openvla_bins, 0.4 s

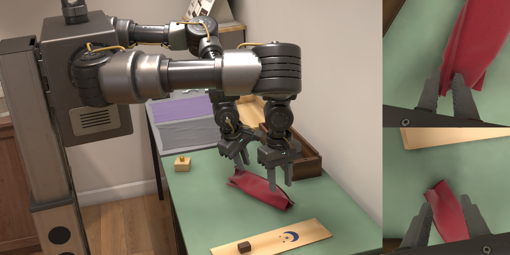R 245 155 1230, 11 91 40, -91 25 -33, 40. L 163 115 1402, 31 77 56, -68 59 -43, 18. Base. Camera 749, -10 -91 -40

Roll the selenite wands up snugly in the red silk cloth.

128 128 128 128 128 128 92 129 136 131 129 127 127 42 128 128 128
